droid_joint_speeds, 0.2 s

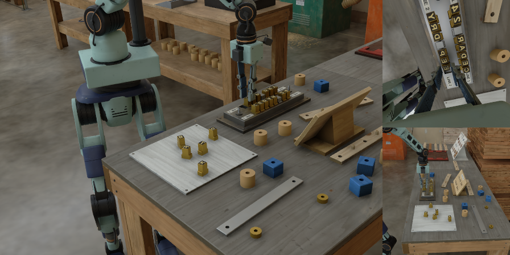R joints -37 39 21 100 -18 44 -45, 342 403 71, 0 1 -100, 93 36 0, 27. Torso joints 400. Base. Camera 1637 -174 704, -85 24 -47, 31 95 -7

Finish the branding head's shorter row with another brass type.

[0.20, -0.14, 0.02, 0.01, 0.08, 0.13, -0.12, 0.80, 0.000, 0.000, 0.000, 0.00]
